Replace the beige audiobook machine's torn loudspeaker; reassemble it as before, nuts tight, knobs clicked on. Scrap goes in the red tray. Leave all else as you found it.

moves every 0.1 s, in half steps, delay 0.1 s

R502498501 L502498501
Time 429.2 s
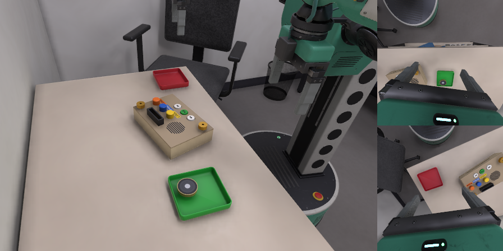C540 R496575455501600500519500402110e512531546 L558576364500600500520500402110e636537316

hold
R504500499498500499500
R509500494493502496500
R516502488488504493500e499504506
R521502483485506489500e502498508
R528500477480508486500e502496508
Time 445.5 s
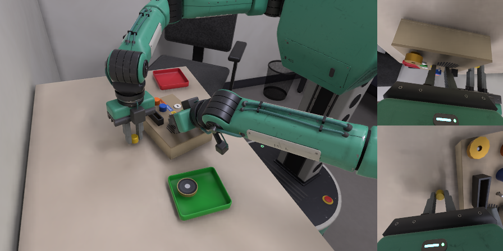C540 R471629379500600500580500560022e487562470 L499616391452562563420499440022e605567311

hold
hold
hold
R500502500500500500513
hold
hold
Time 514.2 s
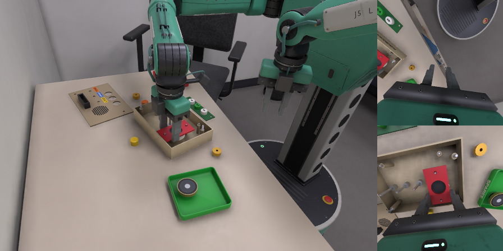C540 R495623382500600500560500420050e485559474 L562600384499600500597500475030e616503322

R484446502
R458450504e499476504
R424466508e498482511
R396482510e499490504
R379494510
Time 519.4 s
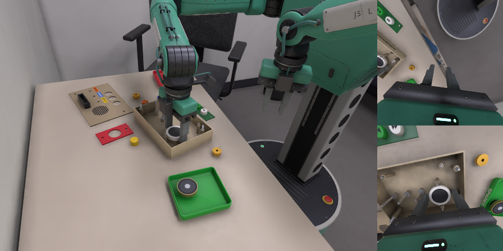C540 R500626385500600499560500420054e485560476 L562600384499600500597500475030e616503321

R502498500
R502496501
R500484502
R500468500
R498452499
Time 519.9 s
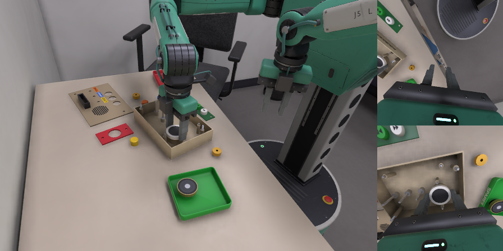C540 R500624385500600499560500420054e485560476 L562600384500600500597500475030e616503321

R495444495
R486442485
R477450472
R458474452e513484452
R439500434
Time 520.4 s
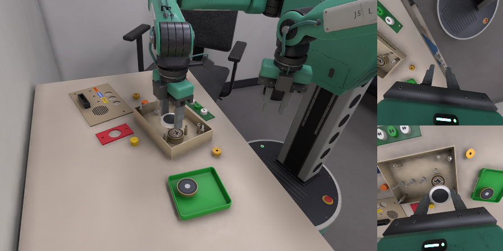C540 R496611381500600499560499420054e485554474 L562600384499600500597500475030e616503321

R432528428
R435552431
R454574451
R476584475
R492572492e510534483
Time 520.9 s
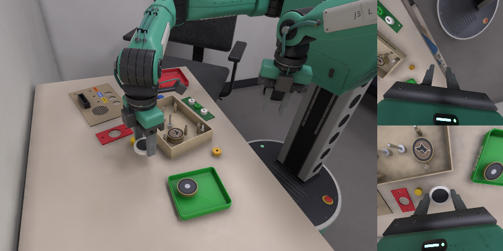C540 R481623365501600500560500420054e491559457 L562600384499600500597500475030e616503321

R500548498
R502520501
R500506502
hold
R500500502
R502500501500498500507
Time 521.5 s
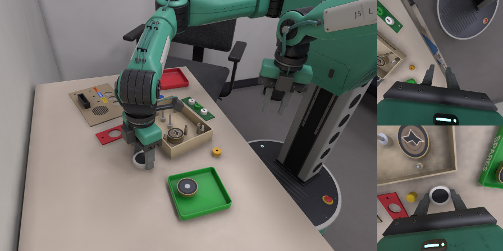C540 R480632364500600499560500420054e493564455 L562600384499600500597500475030e616503321

hold
hold
R500498502
R500496502
R500482502
R503464505
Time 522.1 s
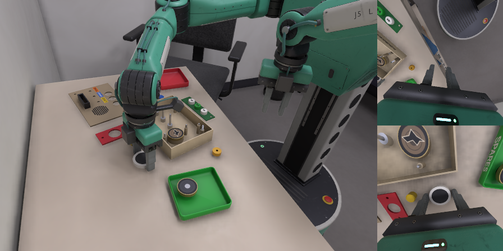C540 R480632364500600500561500420061e493564455 L562600384499600500597500475030e616503321

R514438515
R528422530
R550426554e475462553
R569448574e474470566
R574470581e477484567
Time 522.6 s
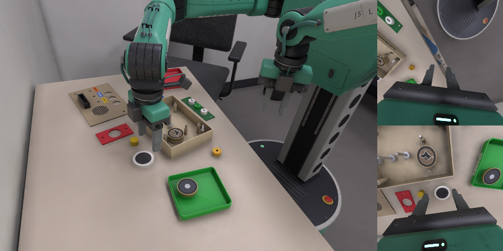C540 R485617370500600499561500420061e489557463 L562600384499600500597500475030e616503321

R566484573e483496557
R547500551e490500537
R527512529
R513512511
hold
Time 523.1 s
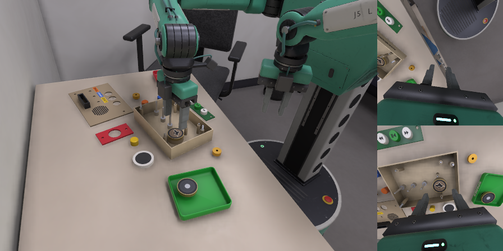C540 R499614385499600499561500420061e485554476 L562601384500600500597500475030e616503321

R502500501
hold
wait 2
R502508501
R502520500500502500500
R500538500
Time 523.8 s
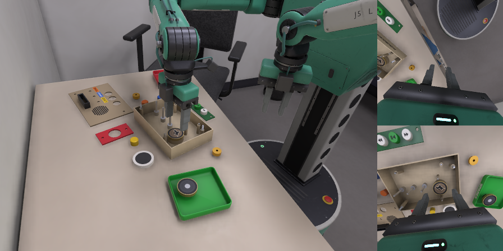C540 R500616385500600500560500420061e485555476 L562600384499600500597500475030e616503321

R500550500
R500546502
R502530501
R502514501
hold
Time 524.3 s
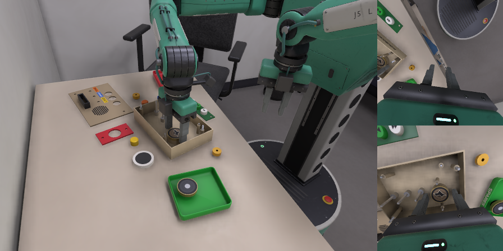C540 R500626385500600500560500420061e485561476 L562600384499600500597500475030e616503321

hold
R500498502500500500483
hold
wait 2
R502494501
R502482501
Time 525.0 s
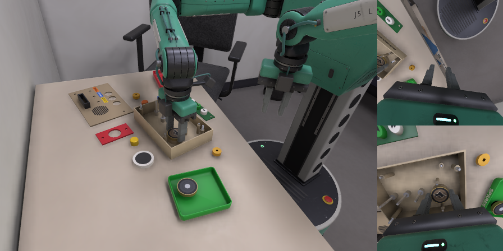C540 R500627385500600500560500420046e485561476 L562600384499600500597500475030e616503321

R500462502
R500432508e497466505
R500408518e495452515 Le498502499
R497400542e493448541
R495412567
